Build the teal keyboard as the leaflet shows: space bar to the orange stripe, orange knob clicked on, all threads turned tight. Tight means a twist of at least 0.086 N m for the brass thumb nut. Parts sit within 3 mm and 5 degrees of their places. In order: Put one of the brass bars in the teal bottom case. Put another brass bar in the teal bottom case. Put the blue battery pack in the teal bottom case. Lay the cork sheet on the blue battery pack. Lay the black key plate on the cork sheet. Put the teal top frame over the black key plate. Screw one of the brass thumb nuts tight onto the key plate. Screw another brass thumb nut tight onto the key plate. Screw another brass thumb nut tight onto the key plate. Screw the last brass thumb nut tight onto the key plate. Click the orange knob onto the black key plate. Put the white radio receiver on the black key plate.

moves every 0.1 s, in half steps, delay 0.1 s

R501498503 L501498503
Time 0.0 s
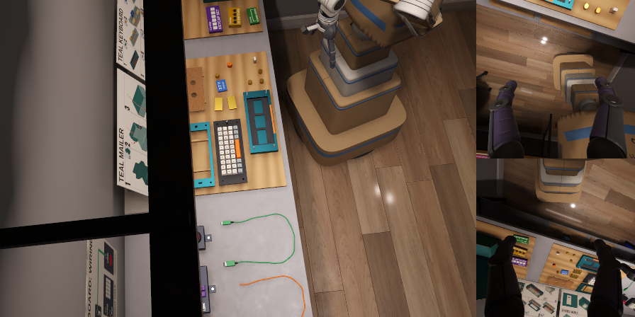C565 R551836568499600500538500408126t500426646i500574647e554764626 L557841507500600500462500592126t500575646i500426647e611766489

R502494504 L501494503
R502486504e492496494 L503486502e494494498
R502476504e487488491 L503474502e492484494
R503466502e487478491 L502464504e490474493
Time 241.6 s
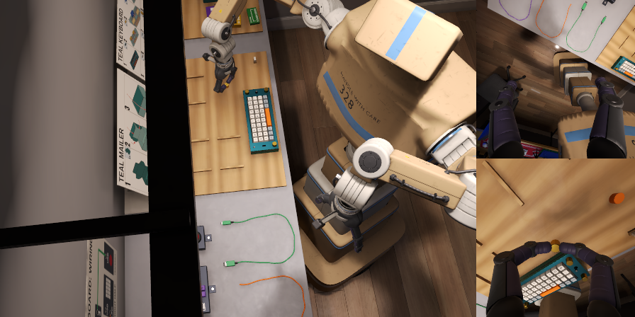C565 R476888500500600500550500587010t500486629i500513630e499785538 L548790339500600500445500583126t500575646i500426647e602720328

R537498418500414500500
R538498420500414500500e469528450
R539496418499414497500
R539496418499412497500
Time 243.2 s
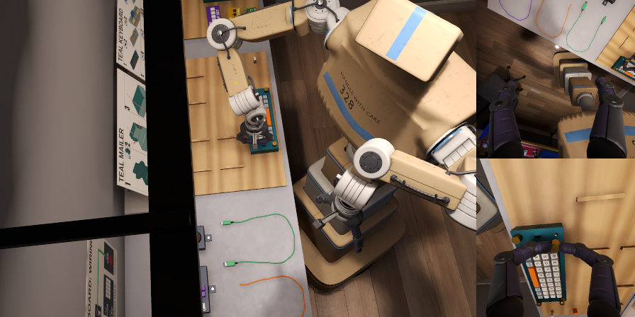C565 R500891444500600500400500503010t500486629i500513630e480796487 L549790339500600500445500583126t500575646i500426647e602720327

hold
hold
Ri500487492
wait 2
R503500499
R502504497
R501506496
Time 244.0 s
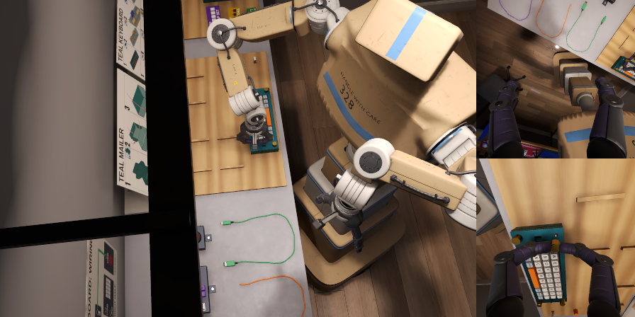C565 R500891444500600500400500504010t500486629i500513630e480796487 L549790339500600500445500583126t500575646i500426647e602720327

R502506497
R502506497
R502508497
R502508497
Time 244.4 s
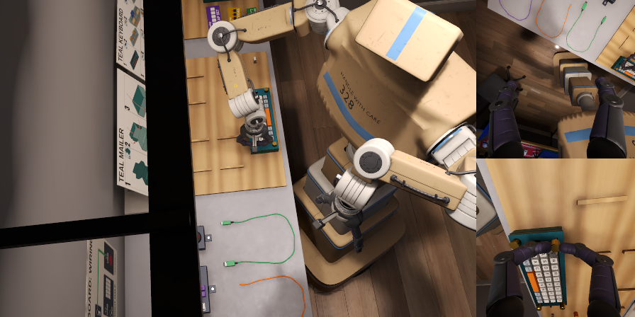C565 R499893443500600500400500504010t500486629i500513630e481797486 L549790339500600500445500583126t500575646i500426647e602720327

R503508499
R502508501
R502506501
R503504499
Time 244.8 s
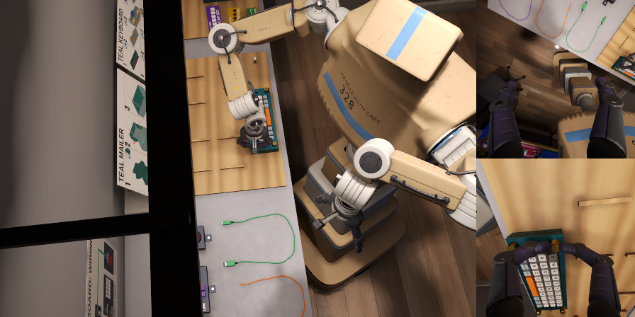C565 R499896443500600500400500504010t500486629i500513630e481799485 L549790339500600500445500583126t500575646i500426647e602720327

R503504499
R503504499
R503496499
hold
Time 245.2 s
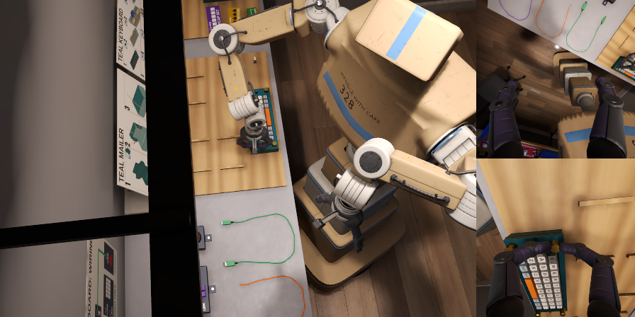C565 R499896443499600500400499504010t500486629i500513629e481799485 L549790339500600500445500583126t500575646i500426647e602720327

hold
hold
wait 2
R503498499500550500500t500509496i500485491
R502498501500600500500t500510495i500483489
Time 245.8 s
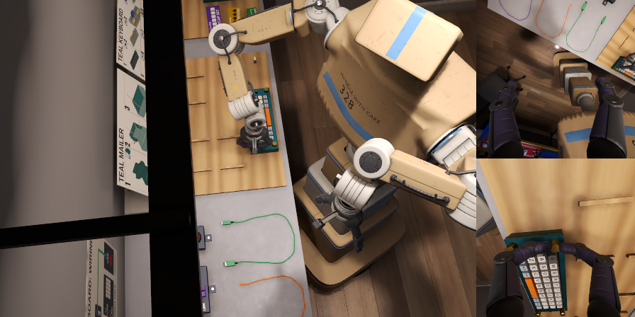C565 R499896443500600500400500509010t500486629i500513630e481799485 L549790339500600500445500583126t500575646i500426647e602720327

R502496501500616500500t500511495i500481489
R502498501502620501500i500481488
R503498502501620503500
R503498502501620503500
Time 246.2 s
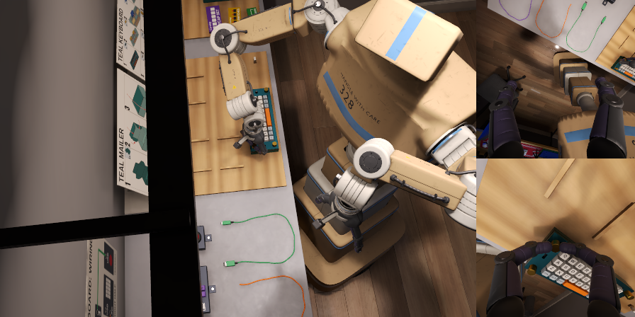C565 R499896443500600500442500582010t500487630i500513630e483802487 L548790339500600500445500583126t500575646i500426647e602720327

R503498502500618500500
R503498502500620500500e503504499
R506498502502620501500e499498494
R506498502502616501500
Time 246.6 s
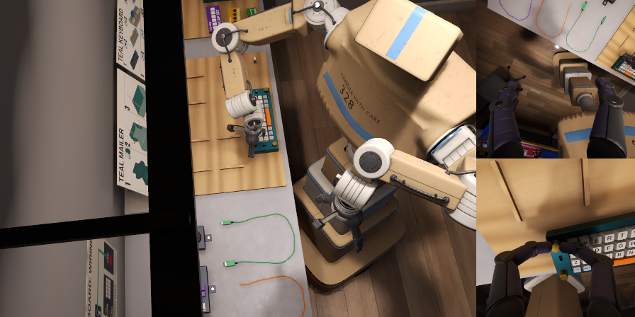C565 R499896443500600499528500596010t500487630i500513630e484805490 L549790339500600500445500583126t500575646i500426647e602720327

R506498502502620501500e499500494
R506498502502618501500
R506498499502618501500e499498494
R506498499502616501500e499496494
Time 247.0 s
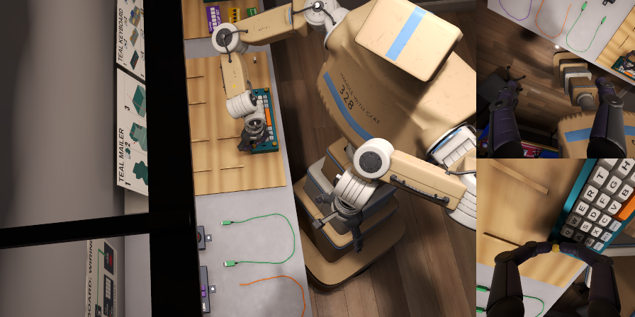C565 R499896444500600500593500538010t500487630i500513630e484805490 L549790339500600500445500583126t500575646i500426647e602720327

R506498499501616503500
R506498499499618502500e499498494
R506498499500620500500
R504498498500616500500e499500494
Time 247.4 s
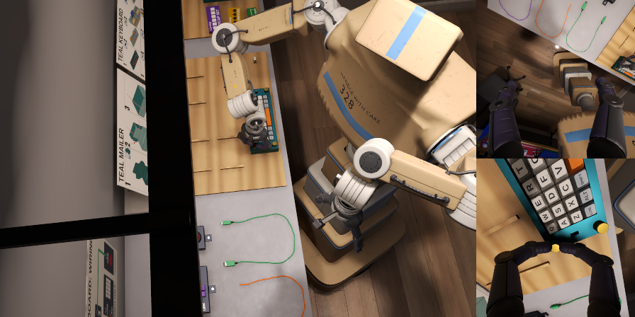C565 R500896444499600499587500451010t500487630i500513630e484804489 L549790339500600500445500583126t500575646i500426647e602720327

R504498498500616500500e500498493
R504498498500618500500
R504498498500620500500e499498494
R504498498502620501500
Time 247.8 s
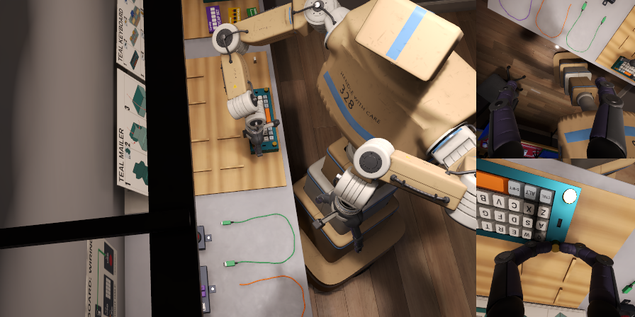C565 R500896443500600500518500402010t500486630i500513630e484805489 L549790339500600500445500583126t500575646i500426647e602720327

R501498498502620501500e501502496
R501498498499618502500e499498497
R501498498499620502500
R503496499500608500500
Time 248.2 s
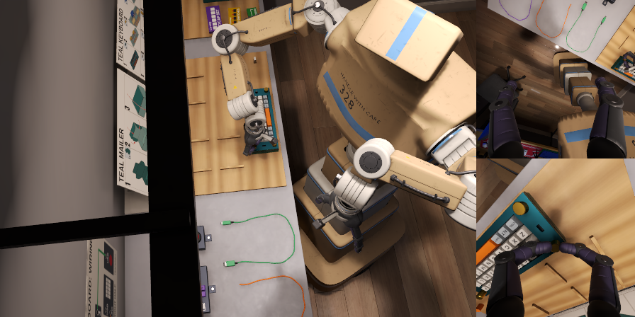C565 R500896443500600500434500425010t500486630i500513630e484804488 L549790339500600500445500583126t500575646i500426647e602720327

R503496499500568500500
R503498499502526501500
hold
R503496499500500500500
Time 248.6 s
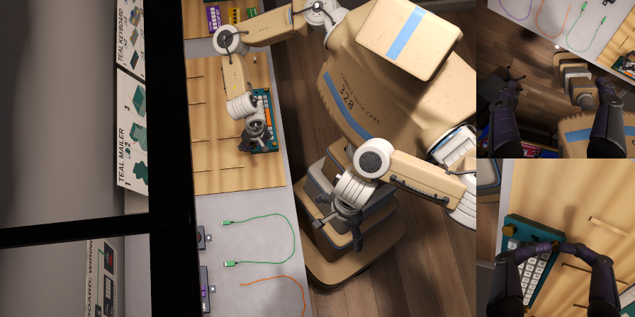C565 R500896443500600500409500458010t500487630i500513630e485806489 L549790339500600500445500583126t500575646i500426647e602720327

Rt500508495i500485491
Rt500503498i500495497
R504498501500496500500t500499500i500501500
R503498499500490500500t500497500i500503500
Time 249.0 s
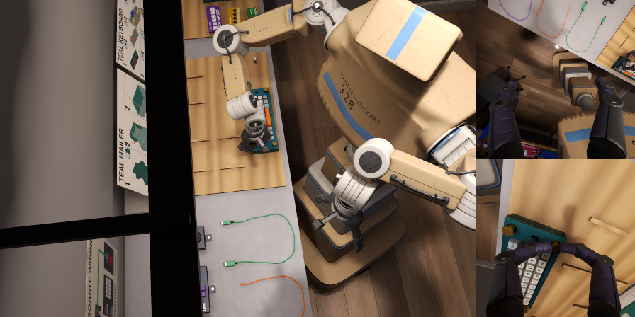C565 R500896443500600500409500458010t500486630i500513631e485806489 L548790339500600500445500583126t500575646i500426647e602720327

R502498501500478500500t500496500i500504500
R502496501500440500500e495488494
R502496501500404500500t500498500
R503498499500388500500
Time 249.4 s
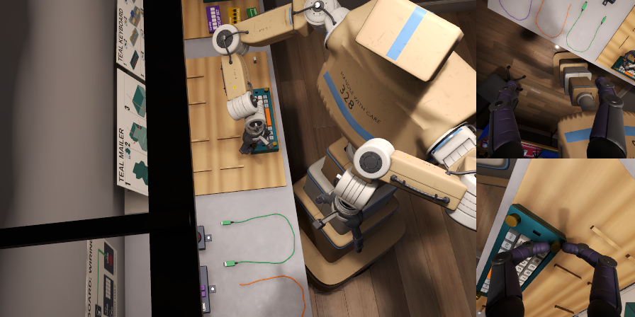C565 R500896443500600500429500430018t500482630i500517631e484805488 L549790339500600500445500583126t500575646i500426647e602720327

R503498499498386499500
R502496501498382499500e491480489
R502496501500384500500
R502496501500384500500
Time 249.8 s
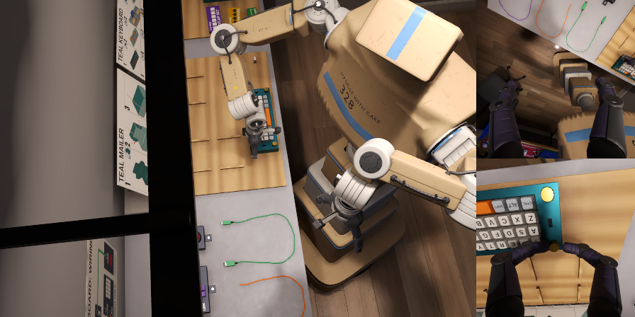C565 R500896443500600500507500400019t500482630i500518631e483802487 L549790339500600500445500583126t500575646i500426647e602720327

R502496501501382498500
R502498501501382498500
R502498501500384500500e495482487
R503496502498382499500
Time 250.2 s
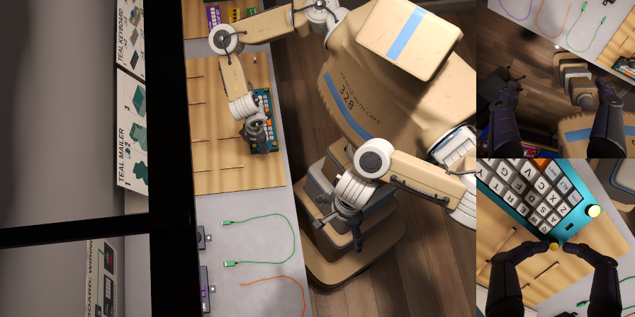C565 R500896443500600500581500442019t500482630i500518631e481799485 L549790339500600500445500583126t500575646i500426647e602720327

R502496501500382500500
R501498503500382500500
R502498501500384500500e494480484
R502496501501384498500
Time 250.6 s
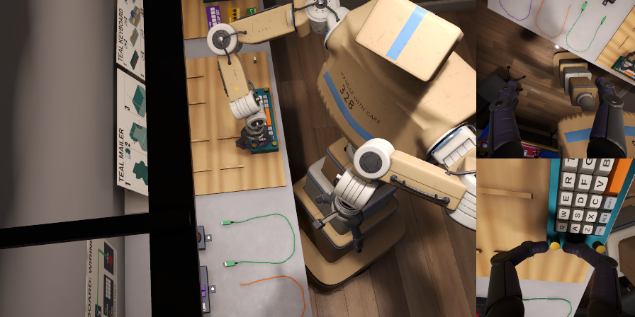C565 R500896443500600500596500526019t500482630i500518631e480796483 L549790339500600500445500583126t500575646i500426647e602720327

R502496501501384498500
R501496503498384499500
R501496503498384499500
R502498501500384500500
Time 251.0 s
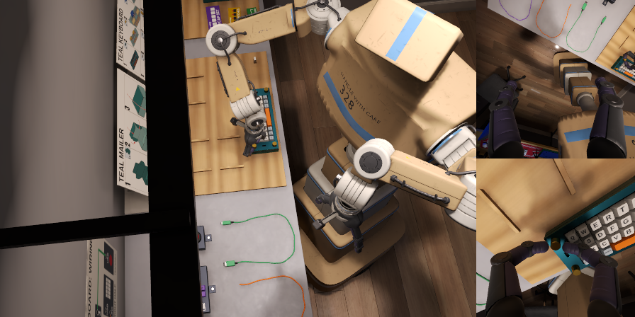C565 R500896443500600500542500591019t500482630i500518631e479792480 L549790339500600500445500583126t500575646i500426647e602720327

R500498500500382500500e500492490
R500496500500384500500e501506506
R502496501498384499500
R501498503498382499500e501502503
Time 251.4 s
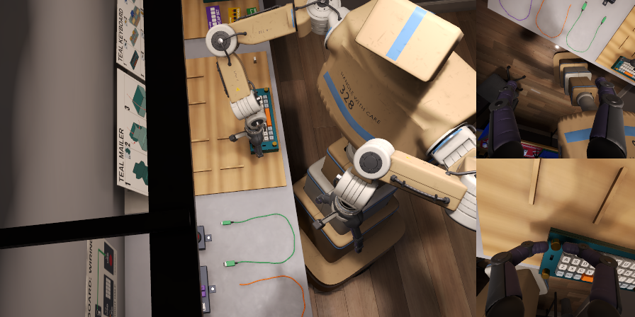C565 R500896443500600500456500590019t500482630i500518631e479790479 L549790339500600500445500583126t500575646i500426647e602720327

R500498500500382500500
R500498500500382500500
R501496498500392500500
R503496499500432500500
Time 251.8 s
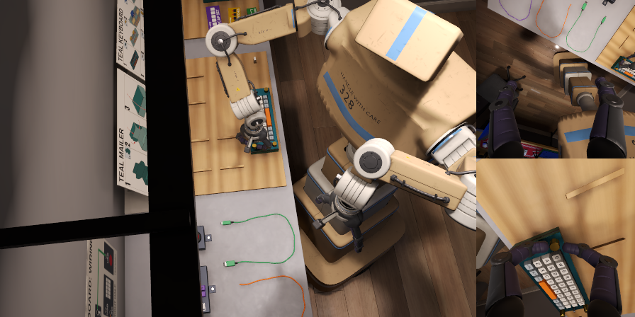C565 R499896443500600500403500523019t500482630i500518631e479789478 L549790339500600500445500583126t500575646i500426647e602720327

R502498501500478500500
hold
hold
hold
hold
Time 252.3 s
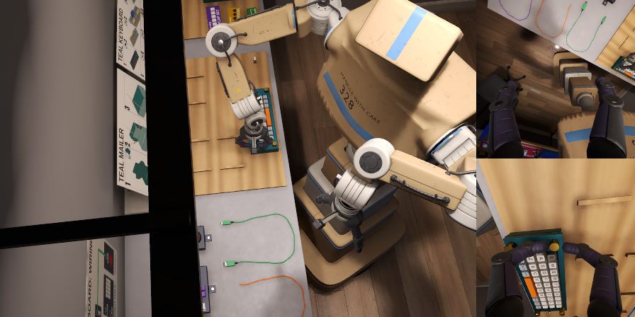C565 R499896443500600500400500504019t500482630i500518631e479788477 L549790339500600500445500583126t500575646i500426647e602720327

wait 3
Rt500506500i500495500
hold
R503496502500502500500t500501500i500495500
R501496503500512500500i500495500
R499498502500552500500t500502498i500496498
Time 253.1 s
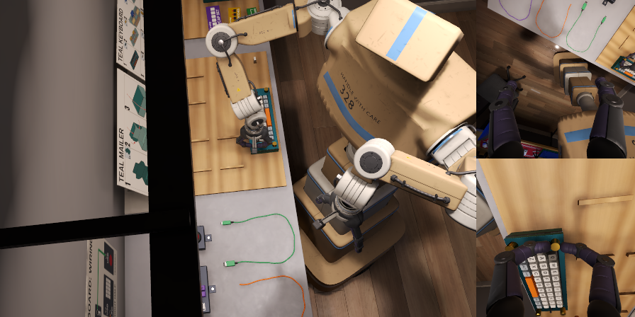C565 R499896443500600500400500504013t500485631i500514631e479788477 L549790339500600500445500583126t500575646i500426647e602720327

R502498501500594500500t500508495i500490494
R503496502500614500500t500513493i500485490
R503496502500618500500t500512493i500484489
R503496502502620501500t500513493i500483489
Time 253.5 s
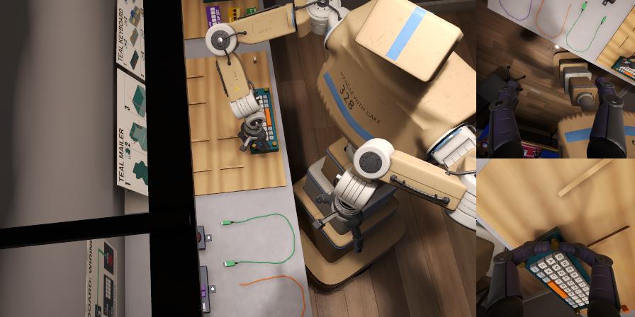C565 R499896443500600500419500559010t500485630i500512630e479790480 L549790339500600500445500583126t500575646i500426647e602720327

R503496502501618503500i500482489
R503496502501620503500
R503498502502618501500i500482488e503512507
R503498502500618500500
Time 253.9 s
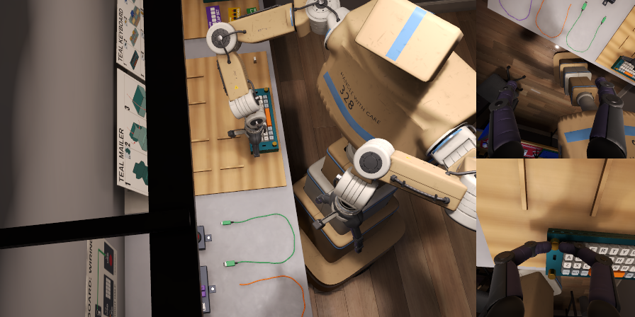C565 R499896444500600500497500600010t500486630i500512631e480795483 L549790339500600500445500583126t500575646i500426647e602720327

R503498502500618500500
R503498502502620501500
R503498499502620501500
R503498499501620503500
